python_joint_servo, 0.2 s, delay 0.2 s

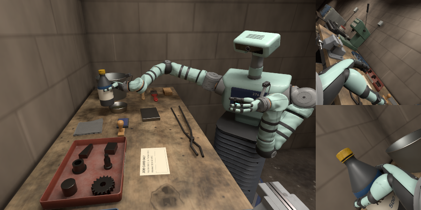R joints 101 99 -98 89 37 -76 -151, 625 -650 169, 94 -33 -12, -33 -94 0, 71, tips 11 1 105, 17 86 103, 3 83 106. L joints 44 -12 -11 144 38 -99 117, 462 -6 191, 32 -95 2, -95 -32 2, 78, tips 13 6 104, 20 -84 105, 5 -85 105. Torso joints 146. Camera 1140 152 455, -72 -57 -40, -62 78 -1
right.servo_j([1.769, 1.720, -1.704, 1.550, 0.653, -1.324, -2.628])
right.gripper.move(0.071)
right.move_thumb(0.011, 0.001, 0.105)
right.move_index(0.017, 0.086, 0.103)
right.move_middle(0.003, 0.083, 0.106)
left.servo_j([0.766, -0.203, -0.187, 2.511, 0.656, -1.734, 2.049])
left.gripper.move(0.078)
left.move_thumb(0.013, 0.006, 0.104)
left.move_index(0.020, -0.084, 0.105)
left.move_middle(0.005, -0.085, 0.105)
torso.move(0.146)

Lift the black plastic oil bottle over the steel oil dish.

right.servo_j([1.816, 1.761, -1.667, 1.893, 0.751, -1.604, -2.523])
right.gripper.move(0.057)
right.move_thumb(0.015, 0.045, 0.100)
right.move_index(0.017, 0.059, 0.105)
right.move_middle(0.003, 0.060, 0.103)
left.servo_j([1.023, -0.017, -0.064, 2.388, 0.966, -1.989, 2.172])
left.gripper.move(0.077)
left.move_middle(0.006, -0.084, 0.105)
